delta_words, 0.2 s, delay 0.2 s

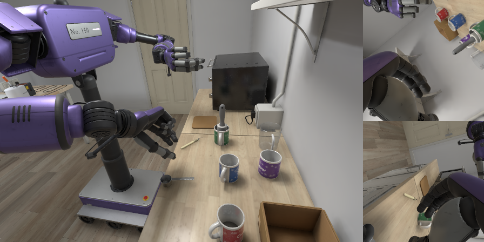R -92 457 610, 61 79 7, -3 -7 100, 66, tips 26 36 217, 41 128 219, 11 128 219, -17 70 115, -38 69 104. L 83 221 1070, 98 0 -22, 22 0 98, 60, tips 26 -39 218, 41 -125 219, 11 -125 219, -17 -70 116, -37 -68 104. Camera 1482, -5 48 87, 99 10 0

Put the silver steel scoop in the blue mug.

R left 44 down 51 near 54 tipnear 3 cw 4 tipleft 14 open 1t500500500r500500500l500500500 L right 0 tipaway 0 close 1t500501500m500500500r500499499l500500500
